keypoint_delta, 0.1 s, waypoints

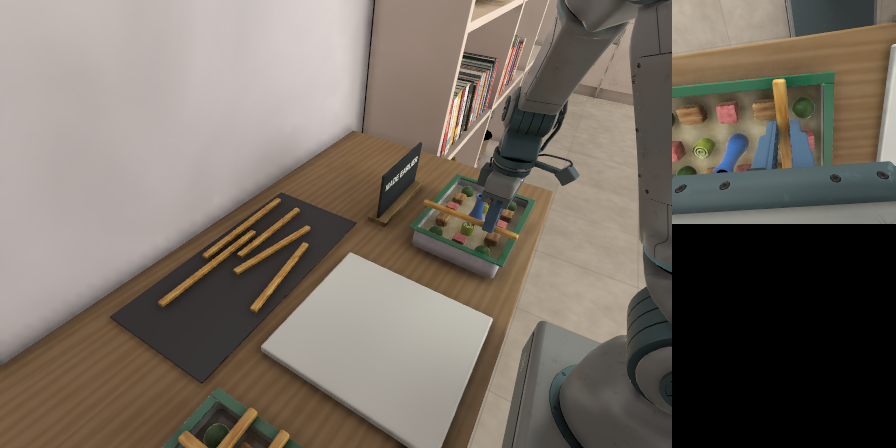R 321 448 591, 0 100 0, -58 0 -82, 12. Base. Camera 537, 3 62 79, 100 -4 0

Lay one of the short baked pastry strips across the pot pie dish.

R500523498498499497503499505 B500500500
